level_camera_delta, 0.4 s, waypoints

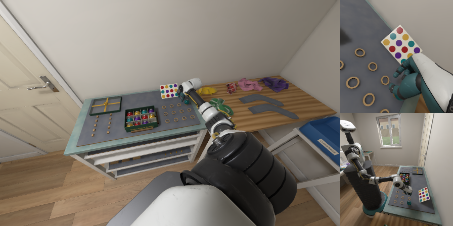R 85 617 682, -1 100 -1, -49 0 87, 7, tips 15 31 124, 16 63 125, 7 43 74, -10 40 66, -21 39 59. Base. Head -42 49. Camera 717, 0 75 66, 100 0 0

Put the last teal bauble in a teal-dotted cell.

R556519532501514499499t500500500i500500500m500500500r500500500l500500500 B500500500
